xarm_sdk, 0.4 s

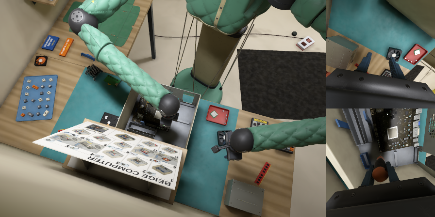R 652 127 183, 1 1 -100, -94 -35 -1, 32. L 607 423 203, 0 0 -100, -80 -60 0, 50. Base. Camera 901 297 1138, -28 -23 -93, -60 80 -1
right.set_servo_cartesian([651.5, 127.2, 182.7, -179.5, 0.3, -69.4])
right.set_gripper_position(248)
left.set_servo_cartesian([607.1, 423.0, 202.8, 179.8, -0.1, -52.9])
left.set_gripper_position(387)
base.move(0.0, 0.0, 0.0)

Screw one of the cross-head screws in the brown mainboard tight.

right.set_servo_cartesian([649.2, 125.4, 185.5, -179.6, 0.3, -22.1])
right.set_gripper_position(4)
left.set_servo_cartesian([606.7, 422.9, 203.4, 179.8, -0.1, -52.9])
